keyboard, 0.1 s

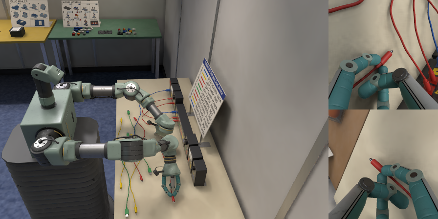R 82 1086 766, 10 73 -67, -11 68 73, 13, tips 0 29 101, 8 1 144, -7 2 144. L 19 1110 1247, -14 73 67, -15 -68 72, 22, tips 0 -29 103, 12 -7 147, -12 -7 146. Base. Camera 1127, 2 60 80, 100 -4 0

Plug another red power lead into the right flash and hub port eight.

R> x13 L> x22
